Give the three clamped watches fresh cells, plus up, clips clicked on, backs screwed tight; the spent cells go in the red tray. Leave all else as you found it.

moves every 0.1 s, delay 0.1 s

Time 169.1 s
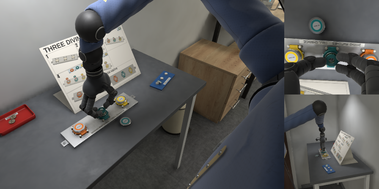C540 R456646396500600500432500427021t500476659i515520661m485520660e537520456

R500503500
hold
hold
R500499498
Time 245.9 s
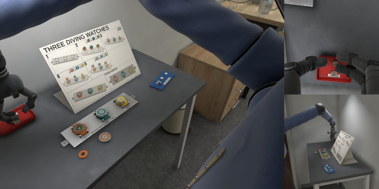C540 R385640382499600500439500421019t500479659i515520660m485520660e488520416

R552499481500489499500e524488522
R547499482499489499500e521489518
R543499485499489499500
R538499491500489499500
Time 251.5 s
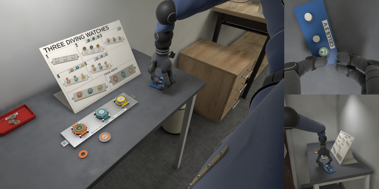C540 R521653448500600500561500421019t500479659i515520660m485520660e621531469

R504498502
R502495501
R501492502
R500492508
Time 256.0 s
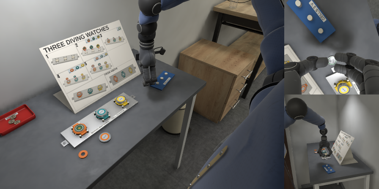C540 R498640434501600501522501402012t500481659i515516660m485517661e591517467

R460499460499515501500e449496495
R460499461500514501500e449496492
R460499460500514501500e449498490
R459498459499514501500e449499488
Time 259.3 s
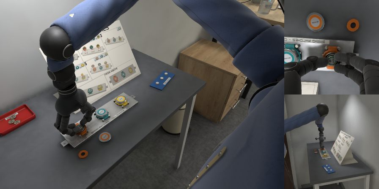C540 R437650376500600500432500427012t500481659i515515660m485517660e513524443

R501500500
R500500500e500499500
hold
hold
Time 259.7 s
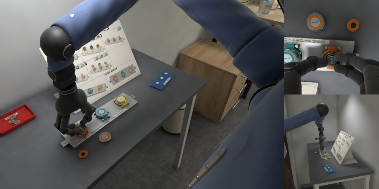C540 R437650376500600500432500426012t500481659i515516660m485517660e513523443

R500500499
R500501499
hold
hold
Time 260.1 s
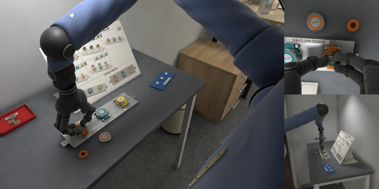C540 R437650376500600500432500427012t500481659i515516660m485517660e513524443

hold
Rt500502499i500498499m500497499
Rt500501500i500499500m500499500
Rt500498500i500502500m500502500
Rt500497500i500503500m500503500
Rt500495500i500505500m500505500
hold
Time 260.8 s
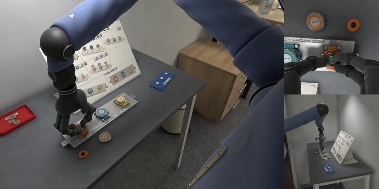C540 R437650376500600500432500427017t500479659i515518660m485519660e513524443

Rt500496500m500504500
Ri500502500m500503500
Rt500499500i500502500
Rt500501500m500501500
Ri500501500m500500501
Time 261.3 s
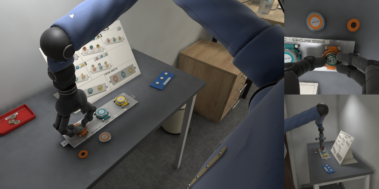C540 R437650376500600500432500427023t500476659i515521660m485523660e513524443

hold
hold
Rm500499500
Ri500499500
R501500498
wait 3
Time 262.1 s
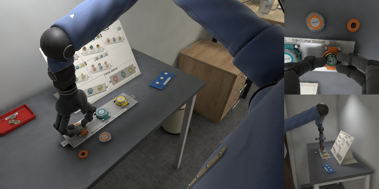C540 R437650376500600500432500427022t500476659i515521660m485522660e513524443

R501497499
R501495499m500500501
Ri500501500
Rm500501500
Rm500500499
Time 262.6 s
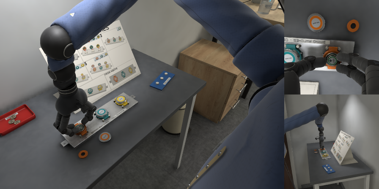C540 R437649376500600500432500427023t500476659i515521660m485522660e513523443

hold
Rt500501500
R500501498
R500502498
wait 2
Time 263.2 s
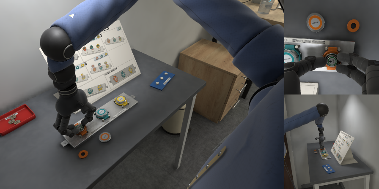C540 R437650376500600500432500427022t500477659i515521660m485522660e513524443

R500499499
hold
Rt500504500i500496500m500496500
Rt500505500i500495500m500495500
Ri500495500
Rt500504500i500495500m500495500
Rt500498500i500495500m500495500
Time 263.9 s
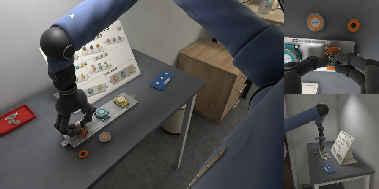C540 R437650376500600500432500427013t500481659i515517660m485518660e513524443

Rt500500499i500499499m500499499
Rt500502497i500498498m500499498
Rt500505497i500498498m500498498
hold
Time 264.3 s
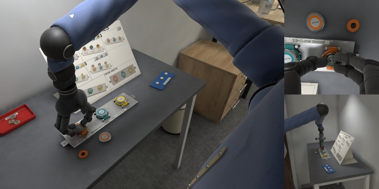C540 R437650376500600500432500427013t500481658i515516660m485517660e513524443

Ri500496498m500496499
hold
hold
R500495498
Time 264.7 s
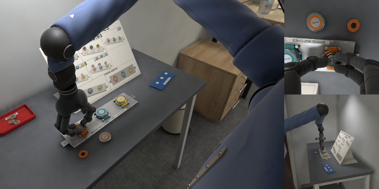C540 R437650376500600500432500427013t500481658i515516660m485517660e513524443

R500492498
R500489499
R500490499
R500497498
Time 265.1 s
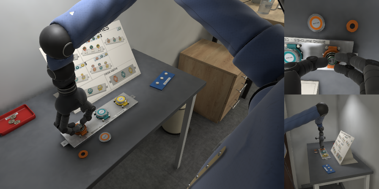C540 R437647376500600500432500427013t500481658i515516660m485517660e514522443

R500504498
R500505498
hold
hold
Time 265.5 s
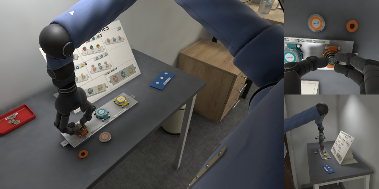C540 R437648376500600500432500427013t500481658i515516660m485517660e513523443

hold
hold
R500502499
R499504500
R499505500
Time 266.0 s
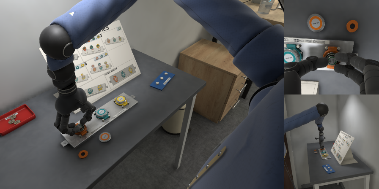C540 R437649376500600500432500427013t500481658i515516660m485517660e513524443

R500503499
R500501498
R499501498
hold
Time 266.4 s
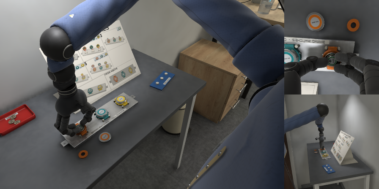C540 R437650376500600500432500427013t500481658i515516660m485516660e513524443

R500500498
R501500498
R502500498
R502500499
R501500500
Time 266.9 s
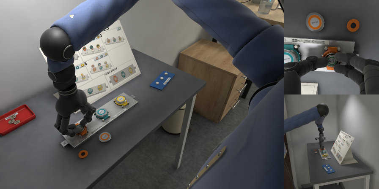C540 R437650376500600500432500427013t500481658i515516660m485516660e513524443

R500500501
R499500500
hold
R500500499
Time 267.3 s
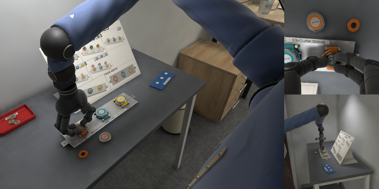C540 R437650376500600500432500426013t500481658i515516660m485516660e513525443

hold
R500501499e499499498
Re499499498
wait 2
Rt500502499i500498499m500498499
Rt500499500i500499500m500499500
Rt500498500i500502500m500502500
Rt500497500i500503500m500503500
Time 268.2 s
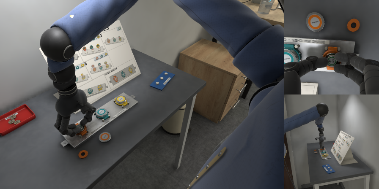C540 R437650376500600500432500426013t500480658i515516660m485516660e513524443

Rt500496500i500504500m500505500
hold
Rt500497501i500504501m500504501
hold
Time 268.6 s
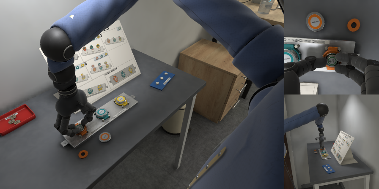C540 R437651376500600500432500427020t500477657i515519659m485519659e513524443

Rt500498501i500503501m500503502
Rt500498501i500503501
Rt500498501m500503502
hold
Ri500502501
R500498498t500493502i500508502m500510502
R500496498t500492502i500509502m500511502
R501491497t500494501i500507501m500511502
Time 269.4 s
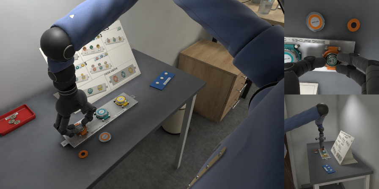C540 R437650376500600500432500427029t500473659i515524660m485524660e513523443

R502485495t500500499i500501500m500503500
R504483488t500503499i500498499m500498499
R507487477m500496498
R510491467
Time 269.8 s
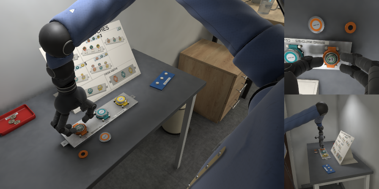C540 R438645373500600500432500427035t500471658i515527661m485529661e513520441

R512496460m500498500e486497487
R512501461m500499500e484499486
R511505468
R508511476
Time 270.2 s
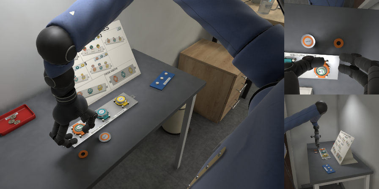C540 R443644357500600500432500427032t500472659i515527660m485527660e506519435

R506518483
R504520489
R501517494
R500510497
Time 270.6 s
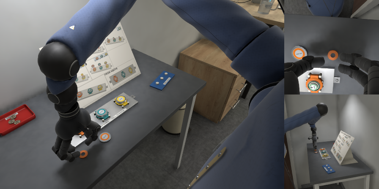C540 R445652351500600500432500427032t500472659i515527660m485527660e502525434

R501504498
hold
hold
hold
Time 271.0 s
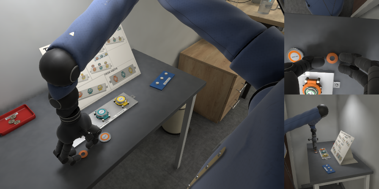C540 R445654351500600500432500427032t500472659i515527660m485527660e501526434

R500504499
R500509498
R500509498e496505498
R500506498
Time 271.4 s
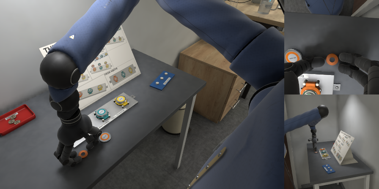C540 R445657351500600500432500427032t500472659i515527660m485527660e500528434

R500502498
hold
hold
Rt500504500i500495500m500495500
hold
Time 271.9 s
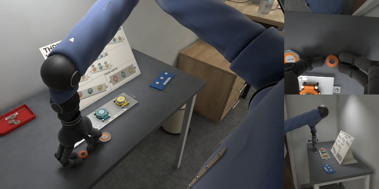C540 R445658351500600500432500427032t500472659i515527660m485527660e500528434

Rt500504500i500495500m500495500
Rt500503500i500495500m500495500
Rt500503500i500495500m500495500
Rt500498500i500495500m500499500
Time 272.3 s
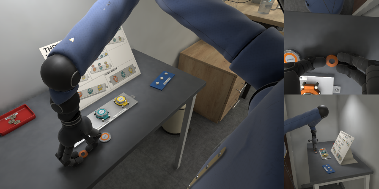C540 R445658351500600500432500427022t500476659i515520660m485522660e500528434

Rt500499499i500500499
R500500499t500502498i500498498m500498498
Rt500505497i500498498m500497498
Rt500504499m500497499
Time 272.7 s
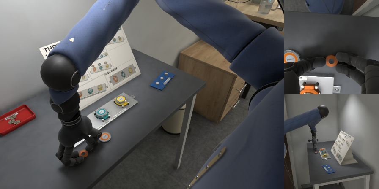C540 R445658351500600500432500427022t500476658i515519659m485521660e500528434

Rm500496499
Rt500504499i500497499
Rt500505498
Rm500495498
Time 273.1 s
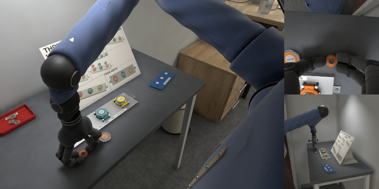C540 R445658351500600500432500427021t500476659i515519660m485521660e500528434

Ri500496499
R500498499
R500495499
R500491499
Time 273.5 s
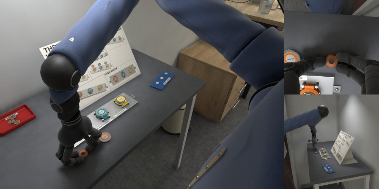C540 R445657351500600500432500427021t500476659i515519660m485521660e500527434

R500486498i500496498
R500481500
R499477503
R497477508
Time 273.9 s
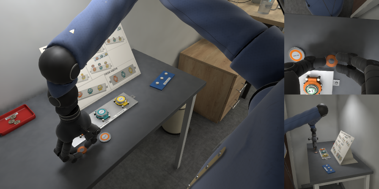C540 R445650352500600500432500427021t500476659i515519660m485521660e503523434

R495480513
R493486519e513491506
R492493524
R489496530
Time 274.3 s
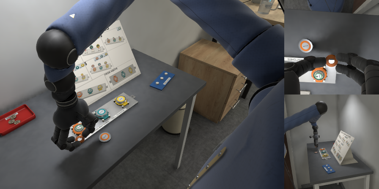C540 R442644360500600500432500426021t500476659i515519660m485521660e509519437

R488499536
R489503533
R492506525
R495507514e502505504
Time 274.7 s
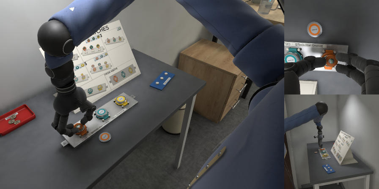C540 R438645374500600499432500426021t500476659i515519660m485521660e514521442

R498507506e499504501
R499505500e499503501
hold
hold
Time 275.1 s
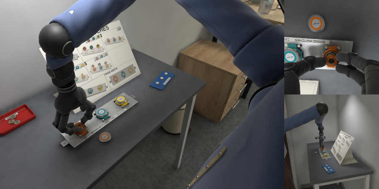C540 R437648376500600500432500427021t500476659i515519660m485521660e513522442

hold
R500502498
R500504498
R500504498
R500503499
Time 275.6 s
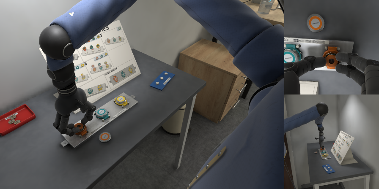C540 R437649376500600500432500427021t500476659i515519660m485521660e513523442

hold
R499500499
R499499498
R499499497
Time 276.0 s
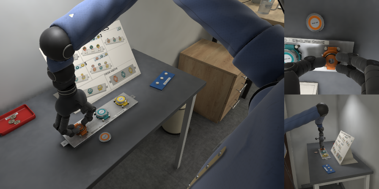C540 R437650375500600500432500427021t500476659i515519660m485521660e513523442

R500499497t500506497
R501499498i500496498m500495498
R502499499t500507497i500495498
hold
R502499500
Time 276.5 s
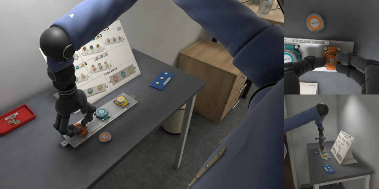C540 R437650375500600500432500427021t500476659i515519660m485521661e513523443

R501499501
R500500501
R499500500
hold
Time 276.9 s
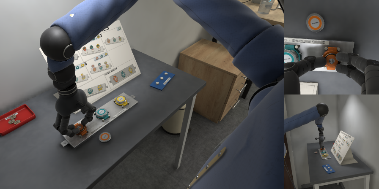C540 R437650375500600500432500426021t500476659i515519660m485521661e513524443

R500500499
hold
R500501499
R500502499
hold
R500502499
hold
hold
R500501499
R500499499
R500498499
hold
R500498499
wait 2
Rt500503499i500497499m500497499
Rt500500499i500499500m500499500
Rt500498500i500502500m500502500
Rt500497500i500503500m500503500
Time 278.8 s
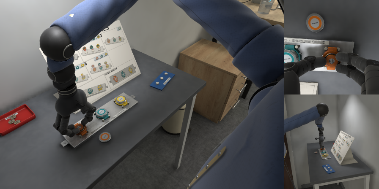C540 R437650375500600500432500427022t500476659i515519661m485521661e513524443

Rt500496500i500505500m500505500
Rt500498500i500505500
hold
Rm500500499
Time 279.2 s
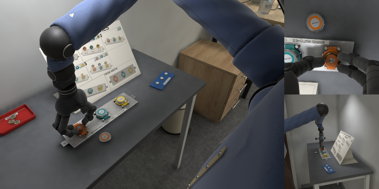C540 R437650376500600500432500427030t500473659i515524661m485526661e513524443

Rt500501500
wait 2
R500496499t500496500i500504500m500504500
R501493499500499500500t500492500i500509500m500509500
R501490498500493500500t500492500m500508500
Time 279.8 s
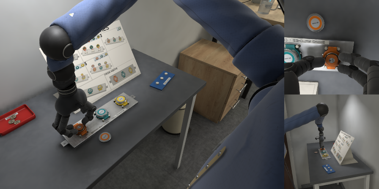C540 R437648376500600500433500426035t500470659i515528661m485528660e513523443

R503490497500484500500
R507490497500469500500e505485495
R511491496501457500500e507482495
R517492495501449500500e510482497
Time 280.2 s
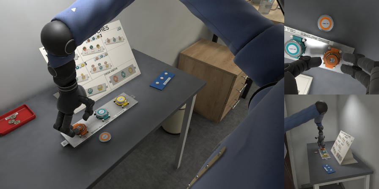C540 R440645375500600500469500405046t500465659i515534661m485533660e516517441

R522495493500446500500e512485500
R526497493500446500500e513485501
R528498492500446500500e513487501
R525500492500447499500e510489500
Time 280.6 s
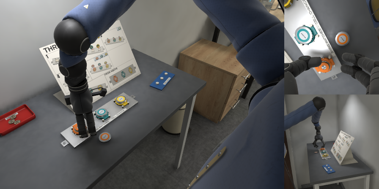C540 R451643372499600500547501412046t500465659i515534661m485533660e521509441

R521501493500448499500e508491500
R517503495500449500500e506494499
R515505495500448500500e505495500
R512507496500449500500e502497499
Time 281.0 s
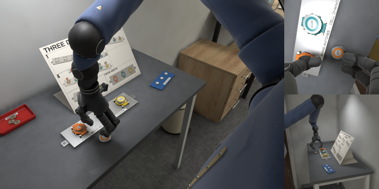C540 R458645370499600500595500469046t500465659i515534661m485533660e524505440

R510510496500450500500e499499498
R507511497500450500500e498501499
R505511498500451500500e497502498
R503510498501454500500
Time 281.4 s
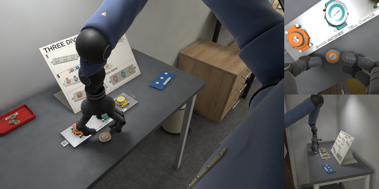C540 R462650370500600500591500541046t500465659i515534661m485533660e523504438

R501508498500463500500
R501505499500475500500
R501502499500488500500
hold
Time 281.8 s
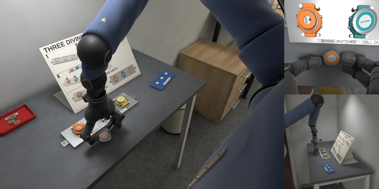C540 R462653369500600500568500573046t500465659i515534661m485533660e521505438

hold
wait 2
R500504499
R501509499
R501509499
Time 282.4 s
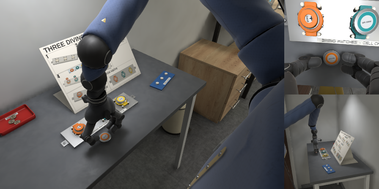C540 R462654369500600500568500573046t500465659i515534661m485533660e520507438

R500506499e497504501
R500503499
hold
hold
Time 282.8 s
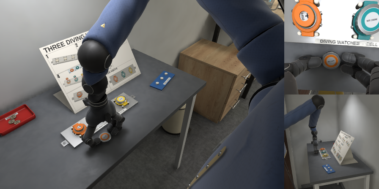C540 R462657369500600500568500573046t500465659i515534661m485533660e519507438

hold
Rt500503500i500496499m500495500
hold
Rt500503500i500495500m500495500
Rt500506500i500495500m500495500
